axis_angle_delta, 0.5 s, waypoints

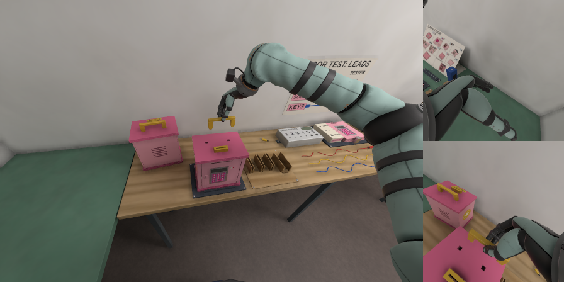R 567 -130 271, -23 32 -92, 97 9 -22, 8, tips 13 30 104, 20 50 105, 6 50 105. L 363 441 410, 73 47 -50, 66 -67 33, 81, tips 13 10 103, 18 -89 104, 3 -89 105. Base. Head -10 32. Camera 171 -15 528, 73 -15 -66, -17 -98 3

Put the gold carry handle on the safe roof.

right position: -2.4 1.6 -2.0; rotation: 0.16 0.99 0.01 0.7; gripper: 0.0; thumb: 0.2 1.2 -0.4; index: -0.1 -0.6 -0.2; middle: -0.1 -0.6 -0.3
left position: 0.0 0.0 0.0
base: 0.0 0.0 0.0
